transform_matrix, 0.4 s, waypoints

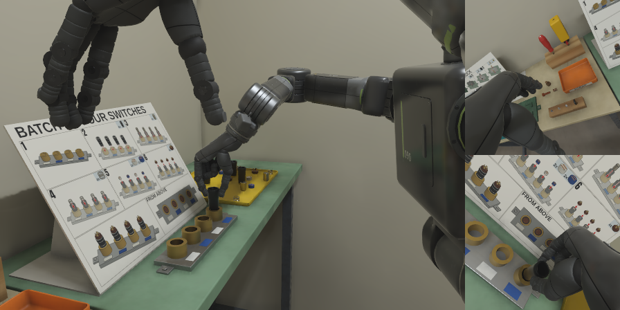R 482 -126 76, 0 1 -100, 100 -5 0, 11, tips 15 28 124, 16 63 125, 6 45 63, -10 42 56, -22 42 51. L 439 370 311, 0 0 -100, -100 0 0, 96, tips 15 12 123, 21 -106 124, 4 -106 125, -13 -107 122, -28 -104 102. Base. Camera 325 672 343, 13 -97 -22, -99 -13 -2
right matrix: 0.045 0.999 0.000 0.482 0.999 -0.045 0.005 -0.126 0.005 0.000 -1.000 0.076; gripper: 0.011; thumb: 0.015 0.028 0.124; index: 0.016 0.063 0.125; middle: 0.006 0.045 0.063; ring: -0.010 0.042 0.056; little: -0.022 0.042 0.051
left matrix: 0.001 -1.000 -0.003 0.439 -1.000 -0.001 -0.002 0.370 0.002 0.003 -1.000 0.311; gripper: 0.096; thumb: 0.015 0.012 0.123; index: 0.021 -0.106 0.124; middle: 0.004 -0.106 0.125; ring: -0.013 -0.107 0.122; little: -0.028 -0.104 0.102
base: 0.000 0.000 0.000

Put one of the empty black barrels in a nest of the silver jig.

right matrix: 0.045 0.999 0.001 0.482 0.999 -0.045 0.006 -0.125 0.006 0.000 -1.000 0.065; gripper: 0.000; thumb: 0.016 0.047 0.119; index: 0.018 0.046 0.120; ring: -0.010 0.041 0.057; little: -0.021 0.041 0.052
left matrix: 0.001 -1.000 -0.003 0.439 -1.000 -0.001 -0.001 0.370 0.001 0.003 -1.000 0.311
